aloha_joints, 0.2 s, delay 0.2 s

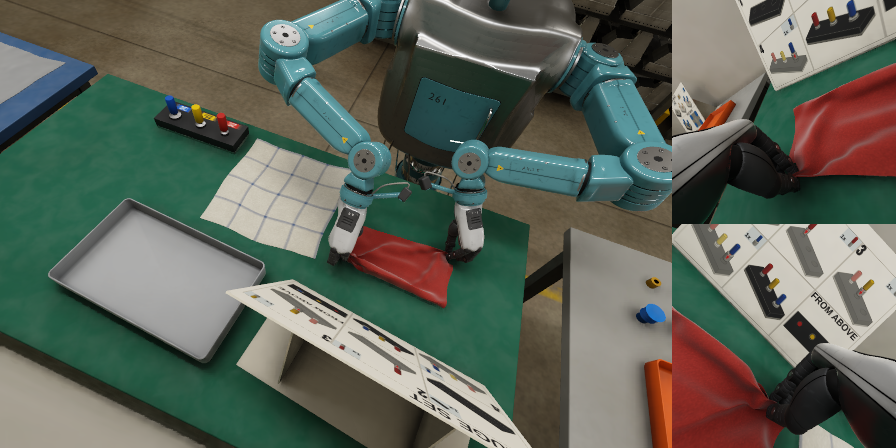R joints 103 29 -104 97 52 -69 83, 603 -115 24, 0 0 -100, 100 -6 0, 1, tips 15 31 124, 21 45 124, 5 49 124. L joints 103 22 -105 114 58 -101 131, 488 109 16, 0 0 -100, -78 -62 0, 0, tips 15 -36 126, 22 -50 126, 4 -48 125. Torso joints 232. Base. Camera 952 -60 686, -53 -12 -84, -36 93 9
[1.791, 0.379, -1.834, 1.984, 1.010, -1.766, 2.294, 0.00, 0.015, -0.036, 0.126, 0.022, -0.050, 0.126, 0.004, -0.048, 0.125, 1.794, 0.507, -1.807, 1.687, 0.909, -1.196, 1.443, 0.01, 0.015, 0.031, 0.124, 0.021, 0.045, 0.124, 0.005, 0.049, 0.124, 0.232, 0.000, 0.000, 0.000]

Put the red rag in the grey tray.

[1.800, 0.382, -1.826, 1.991, 1.020, -1.777, 2.290, 0.00, 0.017, -0.053, 0.121, 0.020, -0.041, 0.122, 0.004, -0.044, 0.123, 1.795, 0.507, -1.807, 1.687, 0.909, -1.197, 1.443, 0.00, 0.016, 0.041, 0.121, 0.020, 0.040, 0.121, 0.005, 0.048, 0.123, 0.232, 0.000, 0.000, 0.000]
